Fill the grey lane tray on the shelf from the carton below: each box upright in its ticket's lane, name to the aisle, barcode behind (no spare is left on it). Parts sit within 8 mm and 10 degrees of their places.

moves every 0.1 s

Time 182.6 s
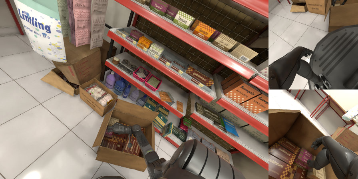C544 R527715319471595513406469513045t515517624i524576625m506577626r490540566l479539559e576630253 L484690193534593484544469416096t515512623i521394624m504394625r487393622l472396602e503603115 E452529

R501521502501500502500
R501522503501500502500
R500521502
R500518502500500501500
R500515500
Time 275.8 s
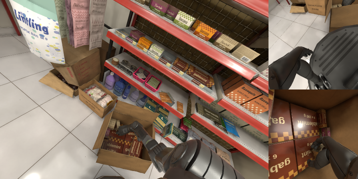C544 R552732331507589545416529455046t515517624i524577625m508579626r490540566l479539560e579627268 L484690193534593484544469416096t515512623i521394624m504394625r487393622l472396602e503603115 E452529

R503489494
R502481496m499498499e514498483
R500476499m500503500e515497485
R499477499m501505500e514496489
R498481502498502502500m501504501
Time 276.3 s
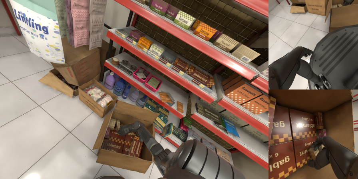C544 R553724329507588546415530456043t515517624i524577625m505573625r490540566l479539560e585626261 L484690193534593484544469415096t515512623i521394624m504394625r487393622l472396602e503603115 E452529

R495486505495504505500t500502500i500498500m501500501
R490488510493506509500t500506500m500497500r500500499
R487488512492508511500t500502500m500498500
R484487511492509511500t500506499i500497500m500497499l500500499
R483487509493508510500t500498500i500499500m500501500l500499500
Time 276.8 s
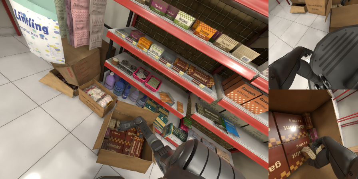C544 R548718332499593536409514462038t515521624i524575625m506574625r490540566l479539560e584626266 L484690193534593484544469416096t515512623i521394624m504394625r487393622l472396602e503603115 E452529

R487492506494506508500t500498500m500501500
R491497504496504505500i500501500r500500501
R496500501498502502500
Rl500501500
hold
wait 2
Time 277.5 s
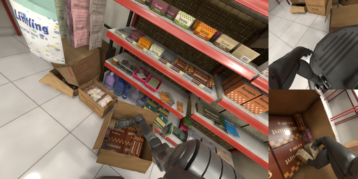C544 R543715334493595529405502469040t515519624i524574625m506574625r490540566l479539560e581626269 L484690193534593484544469416096t515512623i521394624m504394625r487393622l472396602e503603115 E452529

R501499500
hold
R501499501
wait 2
R500499499
R500500499
R500505500500500501500
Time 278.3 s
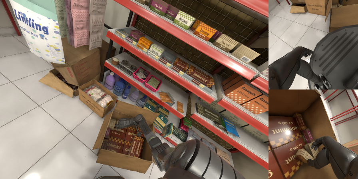C544 R544716335493595529405502469040t515519624i524574625m506574625r490540566l479539560e581626269 L484690193534593484544469416096t515512623i521394624m504394625r487393622l472396602e503603115 E452529

R500510501500500502500
R500517501501500503500
R500522501501500503500
R500522500
R500518500
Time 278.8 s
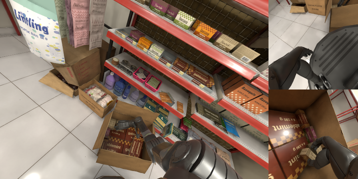C544 R543725335488595530405498469040t515519624i524574625m506574625r490540566l479539560e574627276 L484690193534593484544469416096t515512623i521394624m504394625r487393622l472396602e503603115 E452529

R500512500
R500507500
R500504500
R500503500
hold
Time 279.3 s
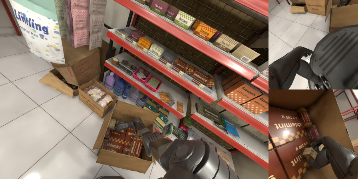C544 R544730335489595530405498469040t515519624i524574625m506574625r490540566l479539560e569626282 L484690193534593484544469416096t515512623i521394624m504394625r487393622l472396602e503603115 E452529

hold
hold
Rt500504500i500496500m500496500
Rt501510498i500495499m500495499r500500499l500500499
Rt502525494i499488498m499489497r500500497l500500497
Rt504537486i498482495m499483493l501500497
